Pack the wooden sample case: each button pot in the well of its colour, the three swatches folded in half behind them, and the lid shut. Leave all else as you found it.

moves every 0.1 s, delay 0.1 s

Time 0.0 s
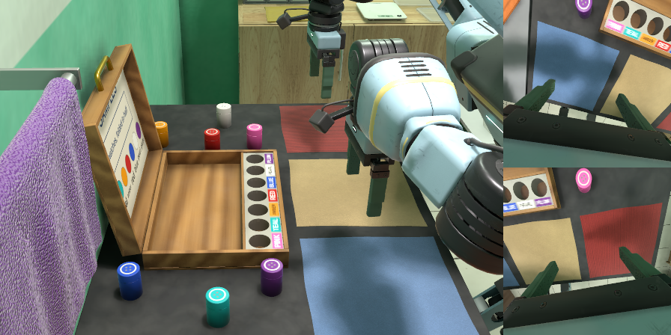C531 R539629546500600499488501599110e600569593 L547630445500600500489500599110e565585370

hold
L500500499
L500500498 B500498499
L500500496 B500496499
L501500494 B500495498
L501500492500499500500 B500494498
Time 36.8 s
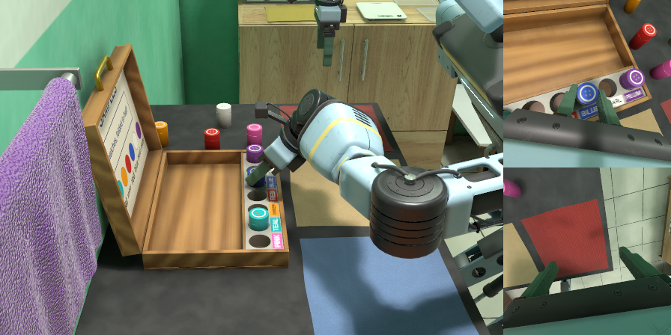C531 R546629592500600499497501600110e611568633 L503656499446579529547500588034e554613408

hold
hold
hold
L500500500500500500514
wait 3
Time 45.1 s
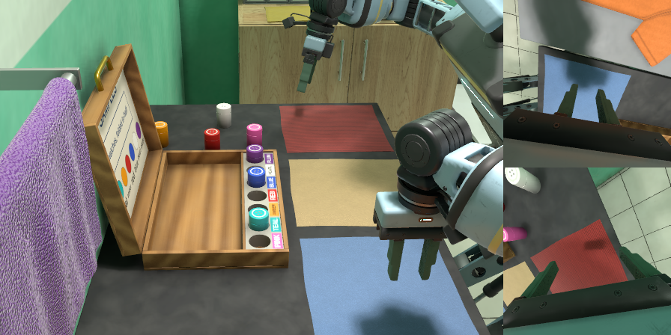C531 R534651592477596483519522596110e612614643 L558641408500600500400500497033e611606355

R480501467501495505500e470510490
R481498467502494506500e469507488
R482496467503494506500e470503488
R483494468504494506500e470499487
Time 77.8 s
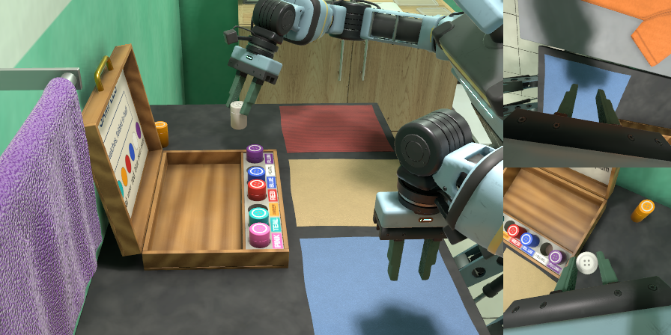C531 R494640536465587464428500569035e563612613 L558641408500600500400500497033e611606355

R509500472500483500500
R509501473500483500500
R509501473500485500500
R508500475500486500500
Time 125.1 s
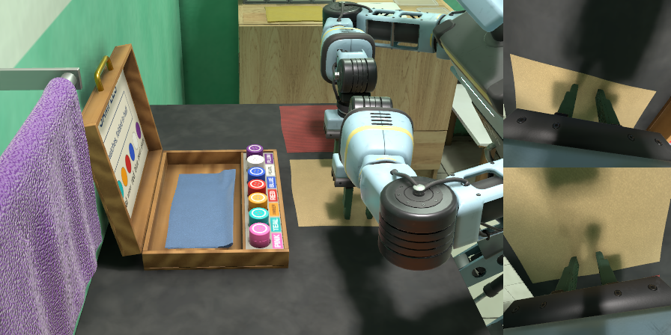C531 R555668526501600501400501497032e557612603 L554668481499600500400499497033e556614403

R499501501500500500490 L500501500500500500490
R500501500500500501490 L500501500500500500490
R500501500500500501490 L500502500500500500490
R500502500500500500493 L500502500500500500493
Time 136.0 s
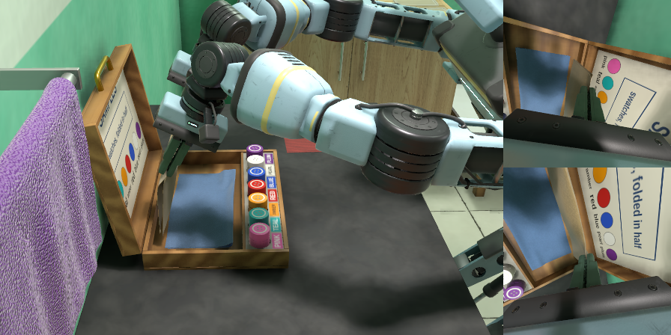C531 R465631506454589499411454497002e547592558 L464631463453588499412453498002e552594417

L498502500
hold
L500500500
hold
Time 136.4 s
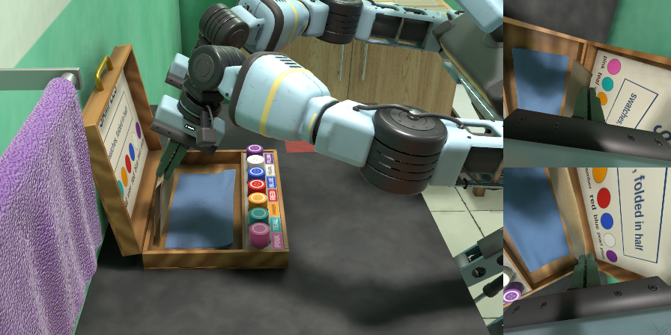C531 R464632505453589499412453497002e547593557 L464632463453588499412453498002e552594418

hold
hold
hold
hold
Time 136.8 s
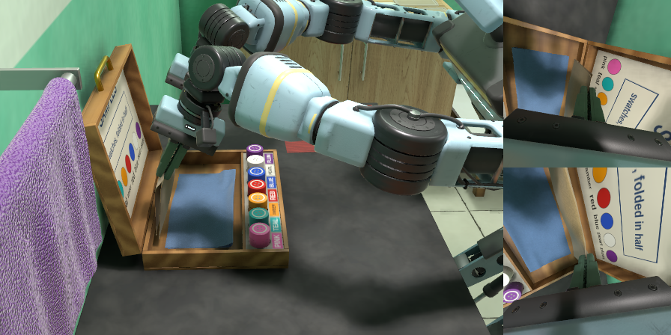C531 R464632505453589499412453497002e547593557 L464632463453588499412453498002e552594418

R501502500 L501501500
R502504500 L503503500499499500500
R504507501500500499500 L505507499499499499500
R506509502500500498500 L506509500500499498500
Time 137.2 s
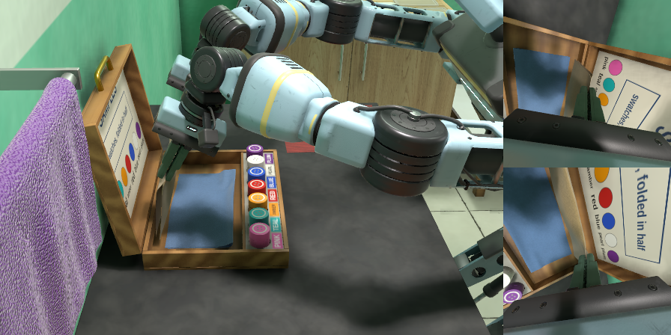C531 R464633505454589499411454497002e547593558 L464633463453588498412453498002e552595417

R508512501500500497500 L508512500500500497500
R510514500500500497500 L510514500500500497500
R510514500500500497500 L511515499500500497500
R510514501500500497500 L511515500500500496500
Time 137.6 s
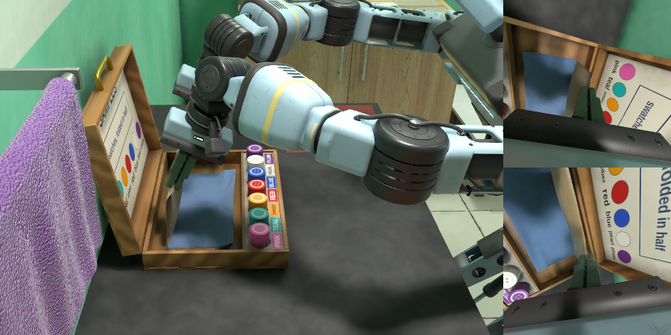C531 R468639506457590499410457497002e546596561 L468638462457590498410457497002e552596415

R511515500500500496500 L511514501500500496500
R512515500500500496500e500503506 L512514501500500497500
R512514500500500497500 L512514500500500497500
R512513500500500497500 L512514500500500497500
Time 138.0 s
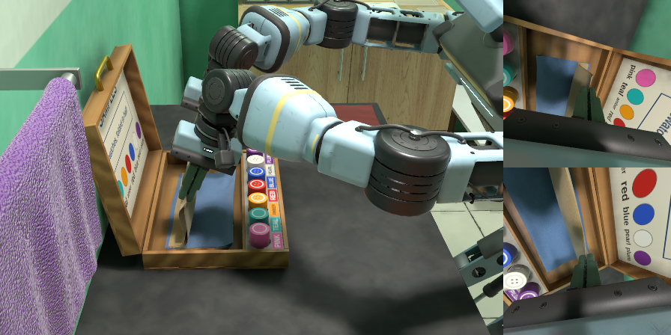C531 R473645506462592499408462497002e546598564 L473645463461592498408461497002e553599412

R513513501500500497500 L513513501500500497500
R513513501500500497500 L513513500500500496500
R513513501500500496500 L513513500501500496500
R513514500500499495500 L513514501501500496500
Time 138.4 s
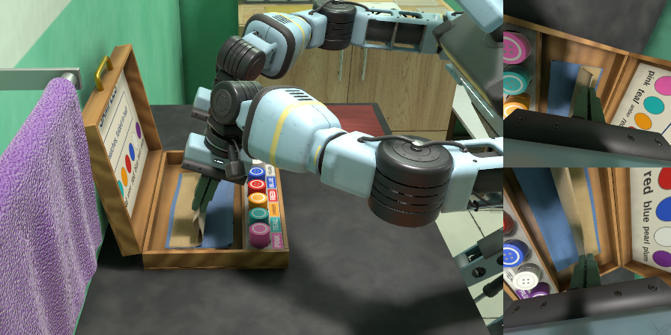C531 R479651506466594499406466497002e546600567 L479651463466594498406466497002e553601410

R512513500500500495500 L513514501500500495500
R512514500501500495500 L512513500500500494500
R513514500501500495500 L512513500500500494500
R512514500500500495500 L512514500500500495500
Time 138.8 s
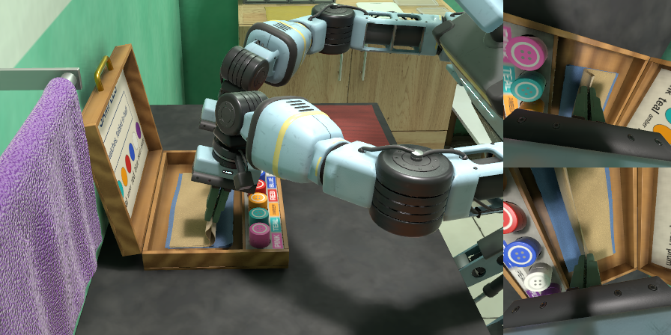C531 R484657506473596500404473497002e546603568 L484657463473596499404473497002e554604408

R510512500500500496500 L511512501500500496500
R508510500500500497500 L508509500500500497500
R505507500500500498500 L505507500
R503504501500500498500e501498502 L503505500500500499500
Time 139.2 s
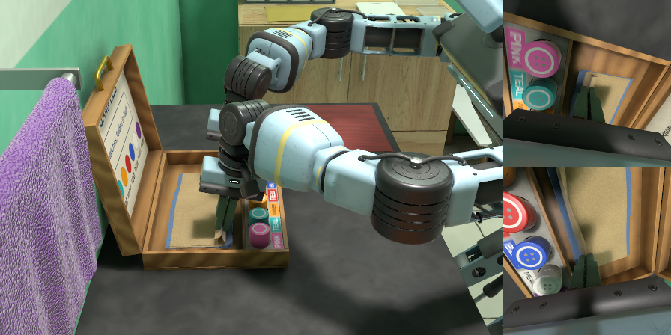C531 R488662506478598499402478497002e546606569 L488661463478598499402478497002e554606407

R502502500 L502502501
hold
L500500500
hold
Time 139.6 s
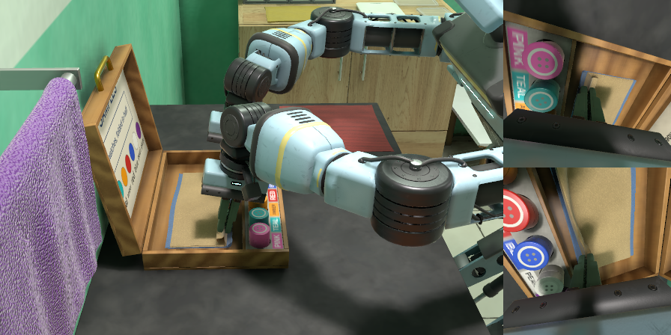C531 R489662507479598500402479497002e546605569 L489662463479598499402479497002e554607407

hold
R502500500 L501500500
R503499500 L503500500501500499500
R504499501500500499500 L504499500501500498500
R504499500 L504499500
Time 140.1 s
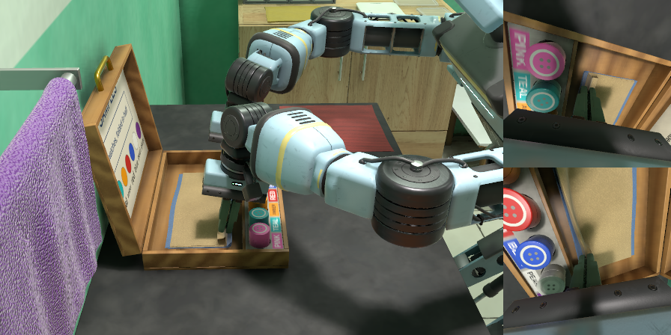C531 R490662507480598500402479497002e546605570 L490662463480598499402480497002e554607406

hold
hold
R500500501
hold
R500500500500500500511 L500500500500500500511
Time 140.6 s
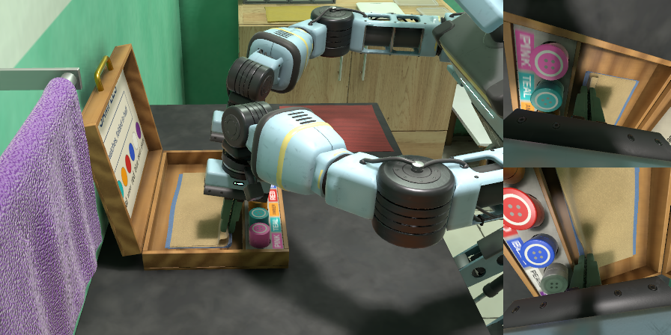C531 R491662507480598500402480497002e546605570 L491662463481598500402481497002e554607406

hold
hold
hold
hold
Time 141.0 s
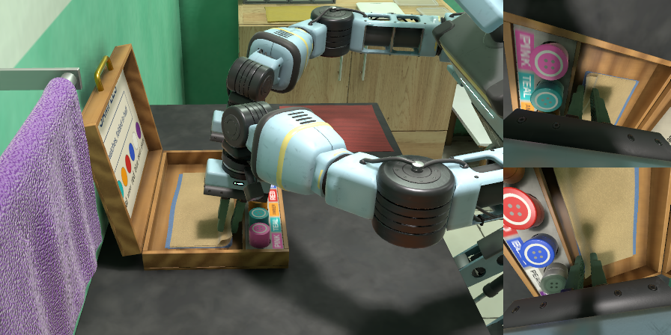C531 R491662507480598500402480497013e546605570 L491662463481598500402481497013e554607406

hold
R500497500 L500497499
R500492500500500499503 L500492499500500500503
R500486500 L500486500
R500481501499501499507 L500481500500501499506
R503473502500501498500 L502473501500501498500
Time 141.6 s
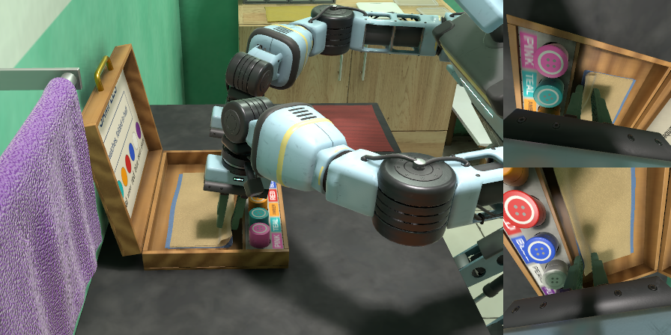C531 R491658507481598499402481497022e546603570 L491658463481598500402481497022e554604406

R505469503500500497506 L505469502500500497507
R510477504500500496500 L509477505500500496500
R514489508500500496507 L514488508500500496506
R520496512500500497500e503496519 L520495512500500496500
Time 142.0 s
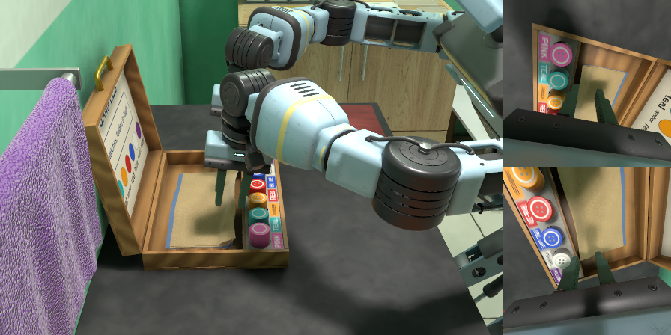C531 R494647508486599499401486497035e547599572 L494647464486599500401486497035e554600407

R525498515500500497504e505496525 L525497515500500497504
R527498515500500497500e506496525 L527499516500500497500
R525499514500500497500 L524499514500500497500
R519500511 L519500511
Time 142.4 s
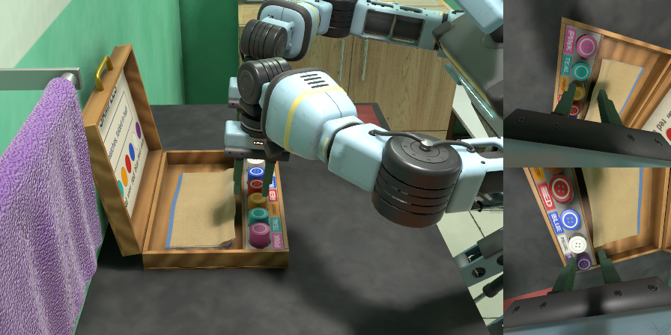C531 R503646514489599499401489497040e548597581 L503646470489599500401489497039e554599407

R512501507500500498500 L513500508
R506500503 L506500504500500499500
R502500501 L502500501500500499503
hold
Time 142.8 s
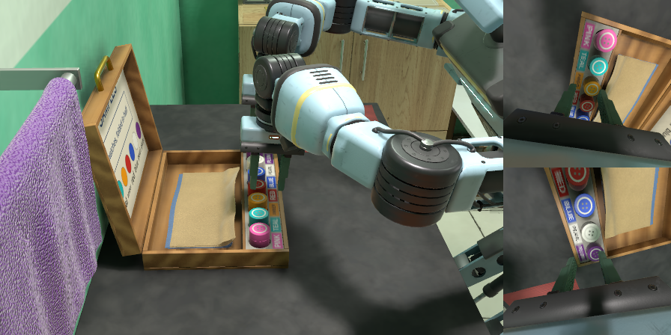C531 R509646517492600499400492497040e550597586 L509646473491600500400491497039e554599407

hold
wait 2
B500498500
B500491500
B500483500
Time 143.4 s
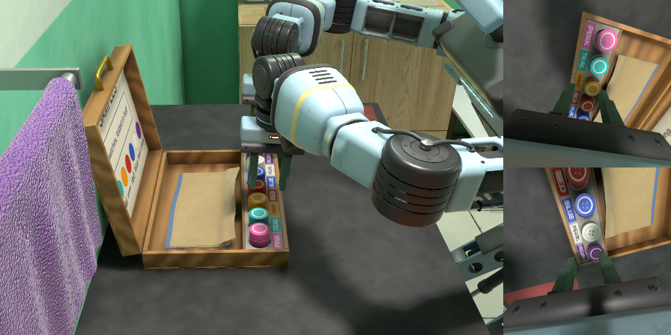C531 R509646518492600499400492497040e550597586 L509646473492600500400492497042e554599407

B500476500
B500472500
B500473500
B500478500
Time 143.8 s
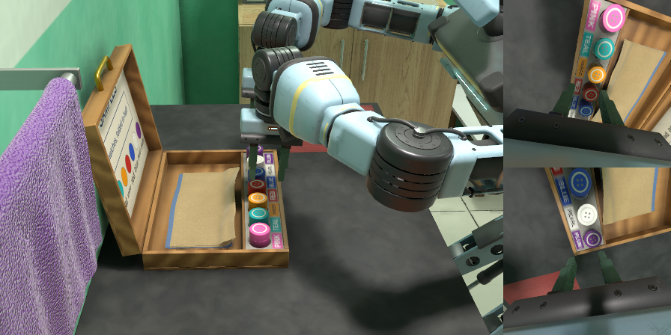C531 R509646527492600499400492497040e549597596 L509646483492600500400492497042e554599417

B500485500
hold
hold
hold
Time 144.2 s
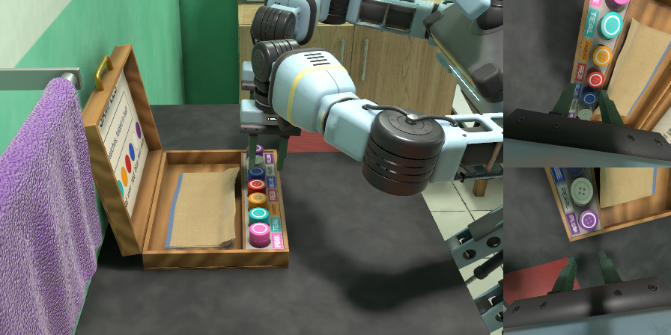C531 R508646535492600499400492497040e549597603 L508646490492600499400492497042e554599424

hold
hold
hold
hold
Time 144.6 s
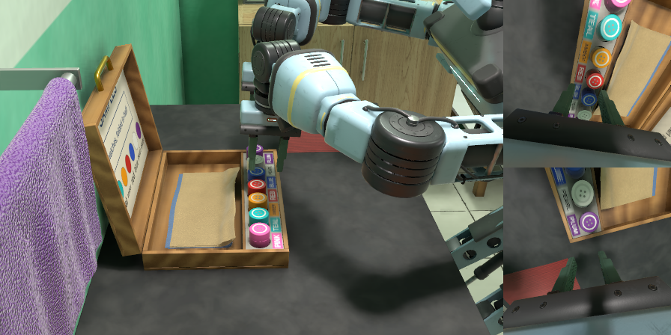C531 R509646534492600499400492497040e549597602 L508646490492600500400492497042e554599423

hold
R502500503 L502500503
R506501508 L505500508
R510501513500500499500 L510501513500500499500
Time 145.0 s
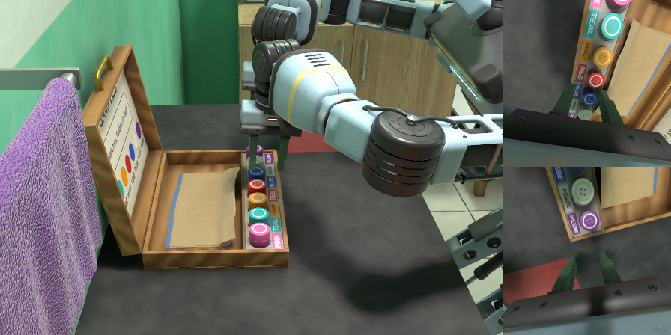C531 R509646535492600499400492497040e549597603 L509646490492600500400492497042e554599424

R513501518 L513501518
R517502524500500498500 L517502524500500498500
R520503529 L520503529
R521504531501500498500 L522504531500500498500
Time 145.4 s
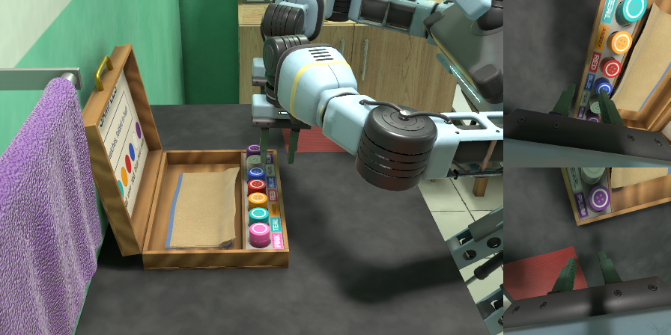C531 R516647544494600499400494497040e553598612 L515647499494600500400494497042e552599428

R521504531e517502530 L522504531
R522505531500500498500e519502530 L521505531500500498500
R522505531500500498500e521503530 L520505530
R521505532500499498500e523503529 L521505531500500499500
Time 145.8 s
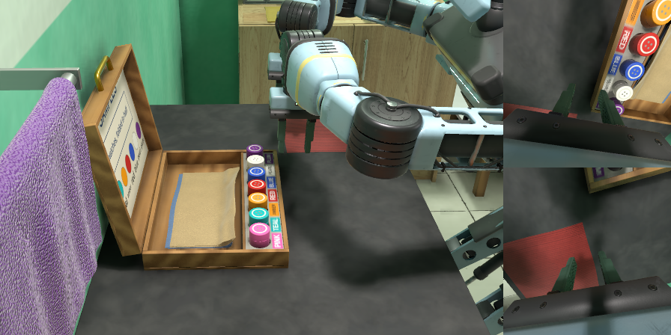C531 R525649557496600500400496497040e560600625 L525649513496600500400496497042e550601437

R521506532e525504529 L522505532500500499500
R521506533500500498500e526505527 L521506533
R522507533e528505526 L521507533500500498500
R521507533e531504526 L521507533
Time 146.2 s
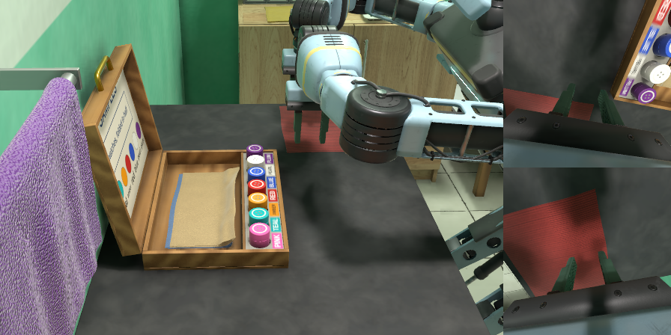C531 R534651572498600499400498497040e571602638 L534651527497600499400497497042e549601449

R521509533501500499500 L521509532501500499500
R520510532501500498500 L520510531501500499500
R520511529 L519510529
R519512527 L519512527
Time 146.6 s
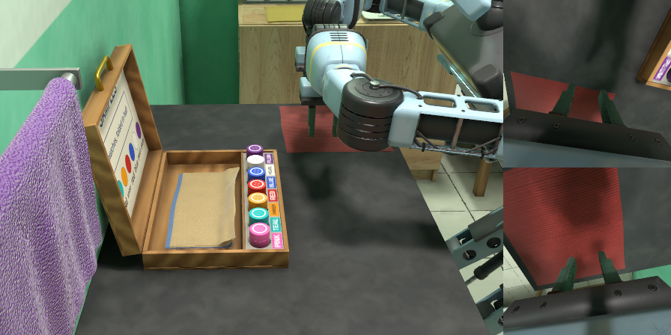C531 R543655586499600500400499497040e585604649 L543655541500600500400500497042e549603461

R518513524 L518514524
R515515518 L515516518
R512516513 L511516513
R507514508 L507513508
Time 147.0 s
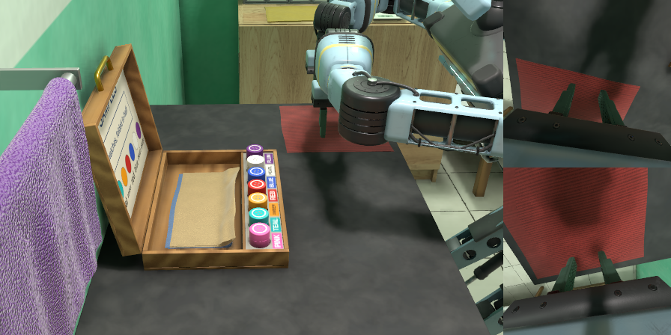C531 R550661595500600500400500497040e598607655 L551662550500600500400500497042e551606471

R504510505 L505510504
R502505502 L502505502
R501501500
hold
